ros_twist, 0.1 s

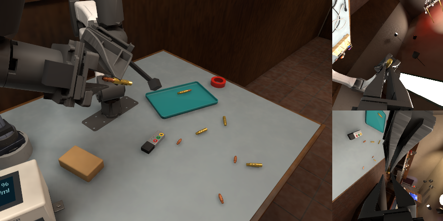R 286 112 306, 31 84 -44, -18 51 84, 19. L 286 144 293, 60 -79 14, 34 41 85, 9. Camera 584 -111 527, -46 64 -62, 79 62 5

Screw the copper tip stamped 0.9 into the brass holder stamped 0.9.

right_twist: {linear: {x: 0.009, y: -0.003, z: -0.008}, angular: {x: -0.34, y: -1.81, z: 1.04}}
right_gripper: {position: 0.019}
left_twist: {linear: {x: 0.000, y: 0.000, z: 0.000}, angular: {x: 0.00, y: 0.00, z: 0.00}}
left_gripper: {position: 0.004}
